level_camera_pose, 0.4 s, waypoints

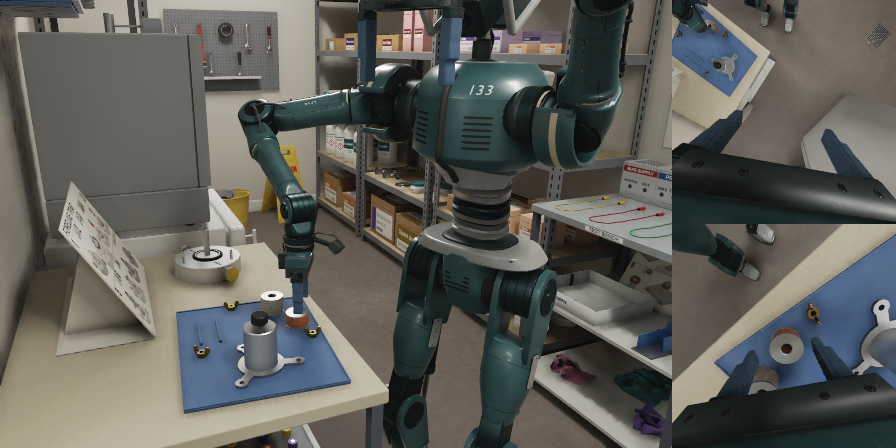R -75 529 1099, 1 100 -1, -8 -1 -100, 74. L 84 30 694, 0 100 0, 71 0 -71, 110. Base. Camera 594, 0 31 95, 100 0 0
R481632525501600499492499400074 L521508423500600500571500429110 B500500500

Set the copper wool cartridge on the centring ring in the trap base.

R479635525
